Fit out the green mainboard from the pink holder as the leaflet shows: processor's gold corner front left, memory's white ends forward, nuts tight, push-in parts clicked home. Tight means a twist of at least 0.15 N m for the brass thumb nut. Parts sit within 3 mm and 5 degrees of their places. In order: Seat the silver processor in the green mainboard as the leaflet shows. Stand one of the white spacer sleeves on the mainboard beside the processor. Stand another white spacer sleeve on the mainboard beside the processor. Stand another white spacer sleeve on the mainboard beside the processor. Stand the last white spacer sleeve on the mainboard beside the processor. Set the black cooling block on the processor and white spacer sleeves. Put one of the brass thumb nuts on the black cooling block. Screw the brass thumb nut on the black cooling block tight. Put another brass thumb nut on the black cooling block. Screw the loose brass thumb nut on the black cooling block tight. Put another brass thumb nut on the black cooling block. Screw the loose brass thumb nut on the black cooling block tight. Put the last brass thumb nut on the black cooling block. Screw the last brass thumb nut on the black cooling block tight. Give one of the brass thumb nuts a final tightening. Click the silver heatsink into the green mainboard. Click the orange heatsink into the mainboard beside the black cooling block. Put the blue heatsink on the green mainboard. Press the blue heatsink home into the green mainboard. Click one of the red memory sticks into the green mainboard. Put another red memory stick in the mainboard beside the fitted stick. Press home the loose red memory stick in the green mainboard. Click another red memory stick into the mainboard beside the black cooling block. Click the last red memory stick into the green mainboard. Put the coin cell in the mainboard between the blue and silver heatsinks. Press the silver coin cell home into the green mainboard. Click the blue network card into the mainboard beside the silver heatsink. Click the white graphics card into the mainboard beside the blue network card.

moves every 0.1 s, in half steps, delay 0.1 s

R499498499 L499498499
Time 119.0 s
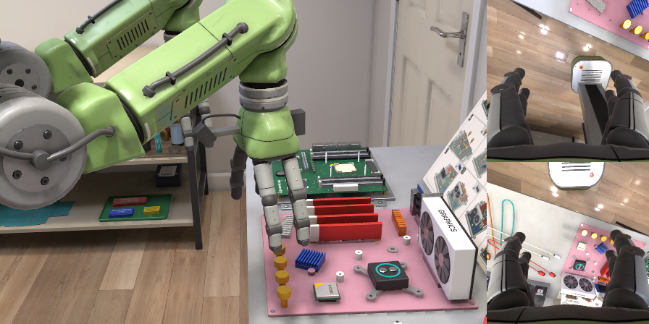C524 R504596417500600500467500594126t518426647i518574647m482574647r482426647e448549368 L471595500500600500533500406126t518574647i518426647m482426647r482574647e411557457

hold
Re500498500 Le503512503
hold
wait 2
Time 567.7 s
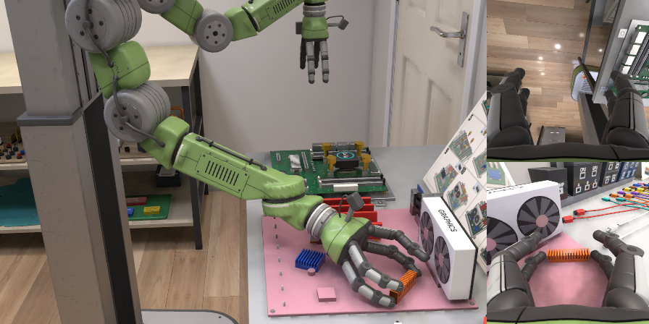C524 R559642442573530439436501423078t518453647i518547647m482547647r482453647e448586500 L544607632500600500506500400126t518574647i518426647m482426647r482574647e476572608

R497460500
R497470500
R500482500
R500492500
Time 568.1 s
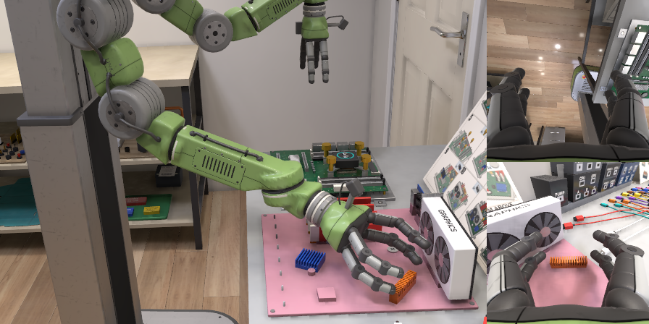C524 R559635442573531439436501423078t518453647i518547647m482547647r482453647e445585500 L544607632500600500506500400126t518574647i518426647m482426647r482574647e476572608

hold
hold
R497480500t500503500i500497500m500498500r500503500
R496462498t500508500i500492500m500492500r500508500
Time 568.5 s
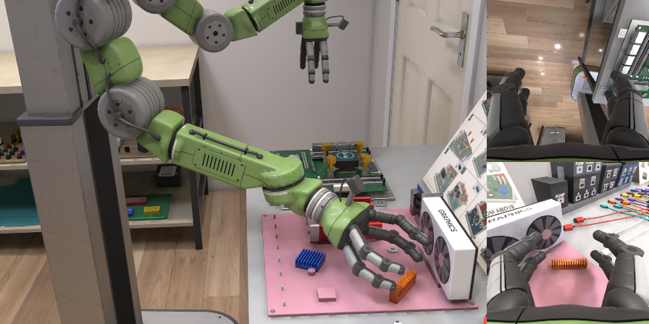C524 R559634442573531439436501423078t518453647i518547647m482547647r482453647e445584500 L544607632500600500506500400126t518574647i518426647m482426647r482574647e476572608

R496454498501504501500t500512500i500488500m500489500r500512500
R497456500504508504500t500511500i500488500m500488500r500512500
R500462500508516509500t500512500i500488500m500488500r500512500
R501470501514524515500t500512500i500488500m500488500r500512500
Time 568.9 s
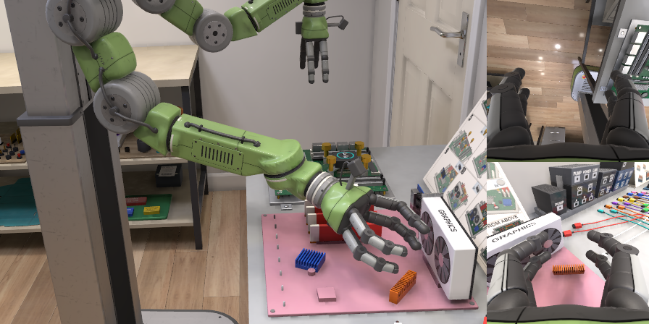C524 R559626442571532438434501425056t518464647i518536647m482537647r482464647e444582501 L544607632500600500506500400126t518574647i518426647m482426647r482574647e476572608

R503476503518530516500t500512500i500488500m500487500r500512500
R503476503521530516500t500513500i500488500m500487500r500512500
R503478500521530516500t500503499i500497499m500497499r500502499
R503478500521530514500t500510496i500486495m500486495r500514495
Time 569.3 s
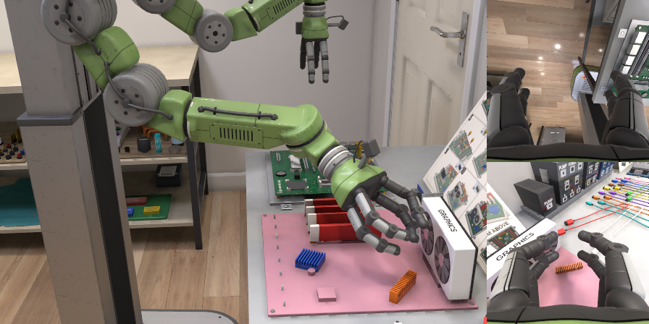C524 R559621442555546431421501438026t518480647i518522647m482522647r482478647e450578500 L544607632500600500506500400126t518574647i518426647m482426647r482574647e476572608

R500480500522532512500t500503500i500497500m500497500r500503500
R501480499522532512500i500498501m500497501r500502501
R501480499524530511500t500498501m500501501r500498501
R501482499522530509500t500511495i500483493m500483493r500517493
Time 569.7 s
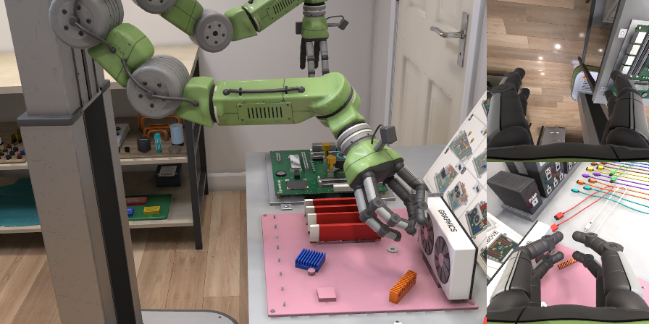C524 R559617443532563429409502459015t518485646i518516646m482516646r482484646e464573498 L544607632500600500506500400126t518574647i518426647m482426647r482574647e476572608

R501486499524532508500t500501500i500499500m500499500r500501500
R500490500525532507500t500503499i500494498m500494498r500505499
R499498499524530505500t500494503i500507504m500507504r500493504
R499504499525530504500m500505502
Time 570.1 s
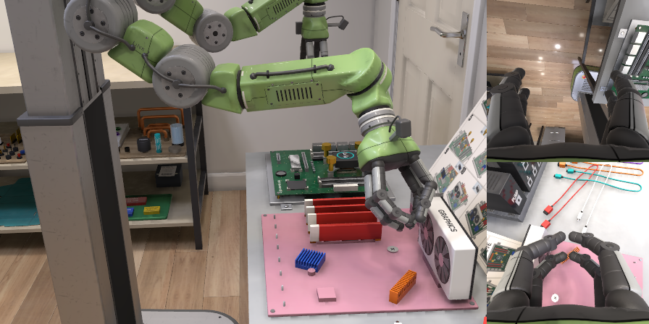C524 R559616443516574435402502478005t518489645i518510644m482509644r482490644e473569496 L544607632500600500506500400126t518574647i518426647m482426647r482574647e476572608

R500508497525530504500i500505502
R500510497525530501500
R500512497524530500500
R500510497526530498500
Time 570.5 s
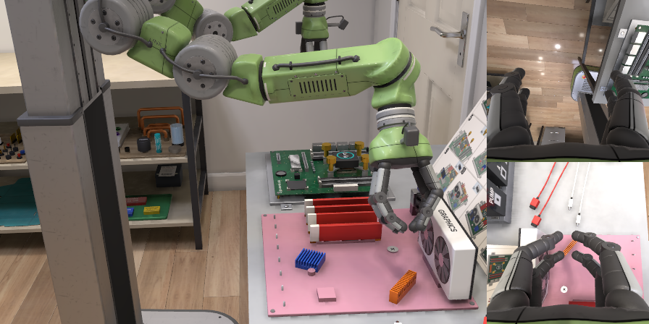C524 R559618443501586449400502502013t518485647i518514647m482514646r482486647e484564491 L544607632500600500506500400126t518574647i518426647m482426647r482574647e476572608

R500510497524528497500
R499510496526528495500
R499512496524530494500
R499512496524530494500
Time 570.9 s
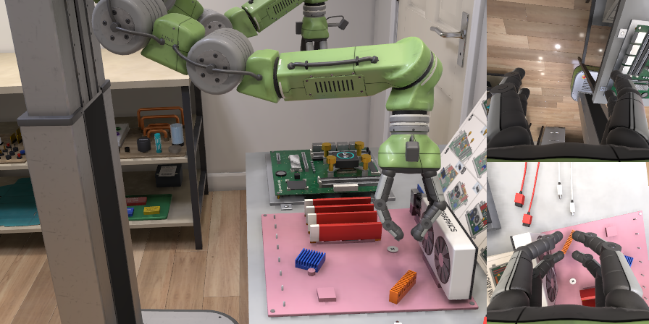C524 R559620443494593463402502521013t518485647i518514647m482514646r482486647e488561488 L544607632500600500506500400126t518574647i518426647m482426647r482574647e476572608

R497514497524530491500
R497514497523530490500
R496514496522530488500
R496514496522528488500
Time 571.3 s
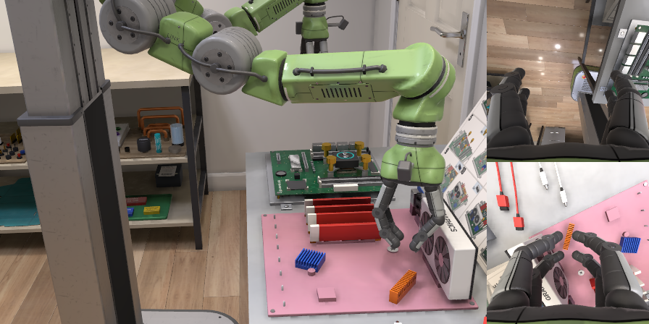C524 R559624442493598481409502542013t518485647i518515647m482514646r482486647e491560483 L544607632500600500506500400126t518574647i518426647m482426647r482574647e476572608

R496518498523528487500
R497522497520528487500
R497528497512520489500
R497536500506510495500
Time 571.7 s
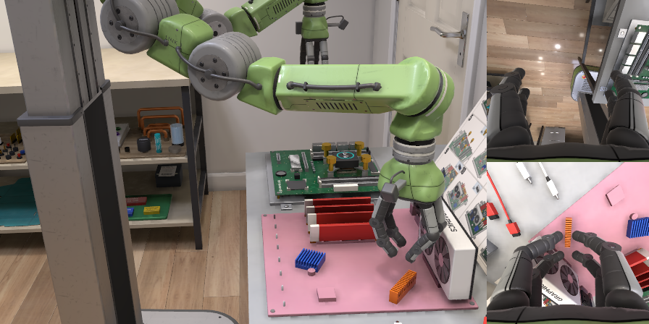C524 R559628442500600497420502560013t518485647i518515647m482514646r482486647e490562478 L544607632500600500506500400126t518574647i518426647m482426647r482574647e476572608

R499536501
R500526500
R499514501
hold
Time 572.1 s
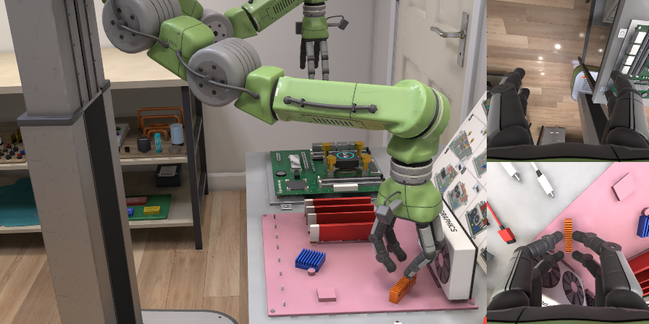C524 R559635442502600500423502564013t518485647i518515647m482514646r482486647e490564478 L544607632500600500506500400126t518574647i518426647m482426647r482574647e476572608

hold
hold
hold
hold
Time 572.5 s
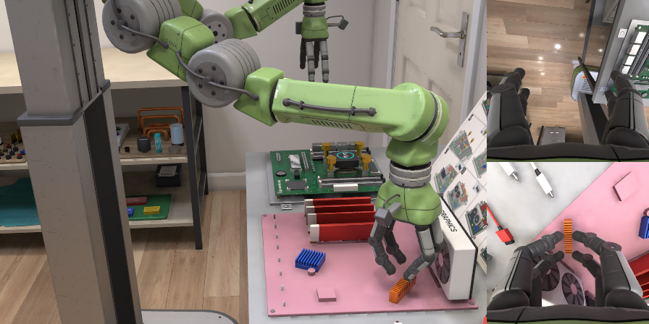C524 R559636442502600499423502563013t518485647i518515647m482514646r482486647e489564478 L544607632500600500506500400126t518574647i518426647m482426647r482574647e476572608

hold
R500510500501502501500
R500522500501502504500
R499524501
R499518501
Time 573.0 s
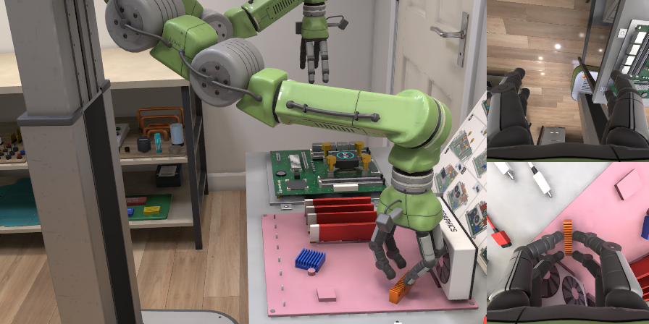C524 R559639442500600500423500564013t518485647i518515647m482514646r482486647e491563477 L544607632500600500506500400126t518574647i518426647m482426647r482574647e476572608

R499510501
hold
hold
hold
Rt500505500i500495500m500496500r500505500
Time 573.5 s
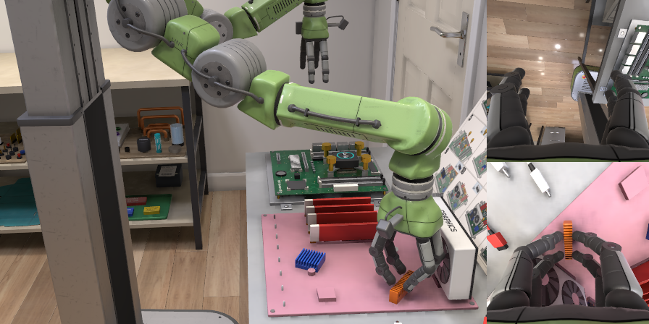C524 R559641442500600500423500564013t518485647i518515647m482514646r482486647e492564477 L544607632500600500506500400126t518574647i518426647m482426647r482574647e476572608

hold
Rt500505500i500495500m500496500r500506500
Rt500505500i500495500m500495500r500506500
Rt500505500i500494500r500506500
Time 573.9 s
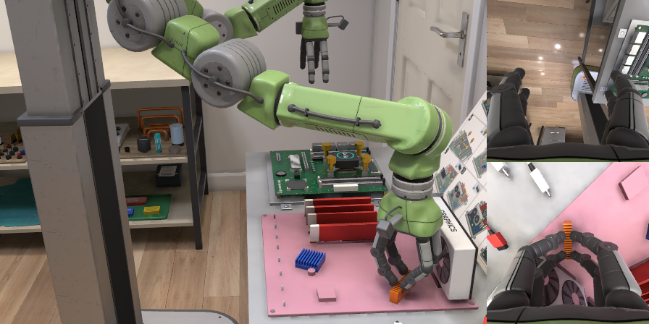C524 R559641442500600500423500564003t518491647i518510647m482510647r482491647e492564477 L544607632500600500506500400126t518574647i518426647m482426647r482574647e476572608

Rt500505500m500495500
Rt500504498i500493497m500493497r500508496
Rt500511493i500481489m500481490r500520489
Rt500519488i500470481m500471481r500530480
Rt500521487i500468479m500469479r500533478
Rm500469480
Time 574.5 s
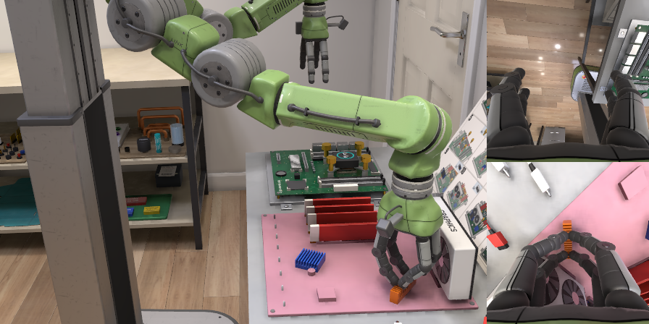C524 R559640442500600500423500564000t518494646i518508647m482509647r482492647e492564477 L544607632500600500506500400126t518574647i518426647m482426647r482574647e476572608

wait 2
R497490500
R497480500
R499480499
hold
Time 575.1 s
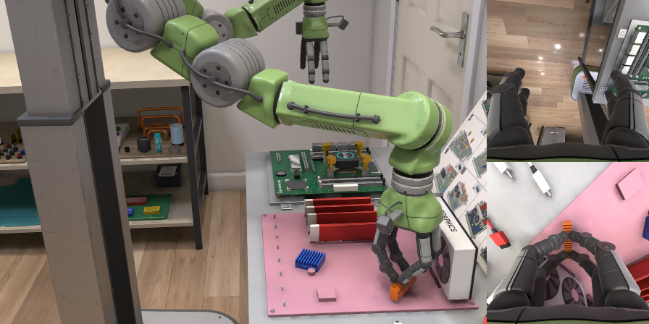C524 R559638442500600500423500564000t518494646i518508647m482509647r482492647e491563477 L544607632500600500506500400126t518574647i518426647m482426647r482574647e476572608

hold
hold
R495480510
R492462521500498500500
R484452547500494500500
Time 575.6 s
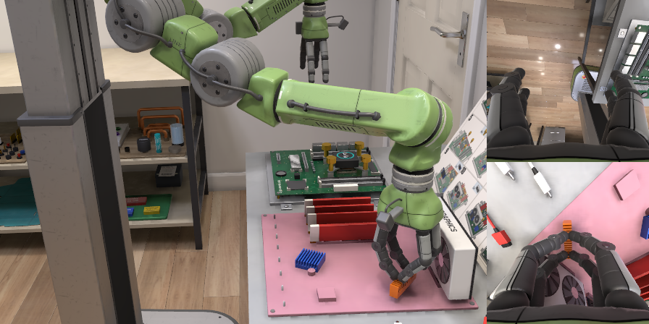C524 R559637443500600500423500564000t518494646i518508647m482509647r482492647e491563477 L544607632500600500506500400126t518574647i518426647m482426647r482574647e476572608

R473454574500490500500
R465464598500486500500
R463474607500484500500
R463482613501482501500
